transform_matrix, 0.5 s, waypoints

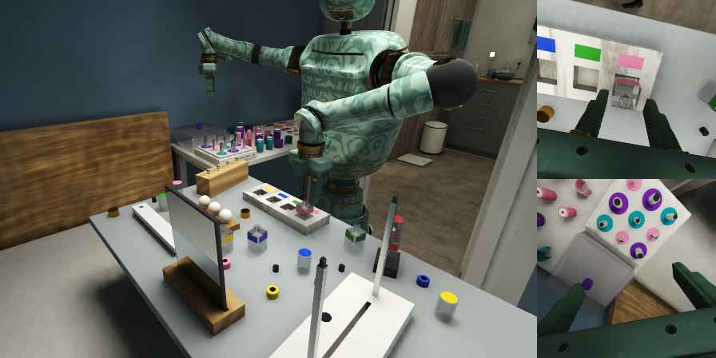R 377 -465 1055, -1 0 -100, 42 91 0, 110. L 384 262 889, 1 0 -100, -19 98 0, 45. Base. Camera 853 868 1275, -46 -79 -41, -87 49 2
right matrix: -0.907 0.421 -0.010 0.377 0.421 0.907 0.004 -0.465 0.011 0.000 -1.000 1.055; gripper: 0.110
left matrix: -0.981 -0.192 0.005 0.384 -0.192 0.981 0.001 0.262 -0.005 0.000 -1.000 0.889; gripper: 0.045
base: 0.000 0.000 0.000

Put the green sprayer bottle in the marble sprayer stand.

right matrix: -0.907 0.421 -0.010 0.377 0.421 0.907 0.004 -0.465 0.010 0.000 -1.000 1.056
left matrix: -0.942 0.335 0.007 0.373 0.335 0.942 0.001 0.302 -0.006 0.003 -1.000 0.928
